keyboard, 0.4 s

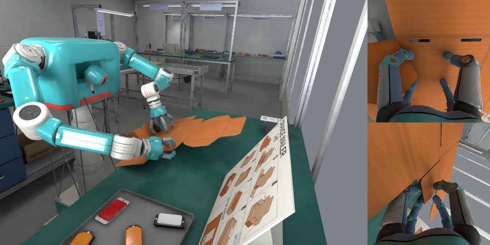R -33 408 739, 64 37 67, 50 -86 -1, 27, tips 0 -19 123, 21 0 123, 0 21 123, -18 0 124. L -79 457 1023, 35 92 -16, 88 -26 39, 76, tips 0 45 123, 45 0 123, 0 -45 123, -45 0 123. Base. Camera 475, 2 37 93, 100 -5 0

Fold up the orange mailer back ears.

R> x16 thumb 0 6 0 index -6 0 0 middle 0 -6 0 ring 7 0 0 L> x1
